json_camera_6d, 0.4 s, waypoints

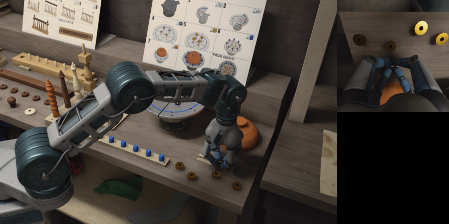R 166 151 1074, 0 80 60, -31 -57 76, 18, tips 0 -20 157, 19 0 158, 0 18 157, -18 0 157. Base. Camera 786, 0 -80 -60
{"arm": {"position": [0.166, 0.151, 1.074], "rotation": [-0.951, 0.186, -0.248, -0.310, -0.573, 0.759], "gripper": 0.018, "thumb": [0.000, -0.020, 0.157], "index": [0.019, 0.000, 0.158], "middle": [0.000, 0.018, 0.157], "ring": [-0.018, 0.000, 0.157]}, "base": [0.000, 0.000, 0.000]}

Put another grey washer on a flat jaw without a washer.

{"arm": {"position": [0.166, 0.138, 1.065], "rotation": [-0.951, 0.186, -0.247, -0.310, -0.573, 0.759], "gripper": 0.000, "thumb": [0.000, -0.009, 0.152], "index": [0.003, 0.000, 0.150], "middle": [0.000, 0.003, 0.149], "ring": [-0.005, 0.000, 0.150]}, "base": [0.000, 0.000, 0.000]}
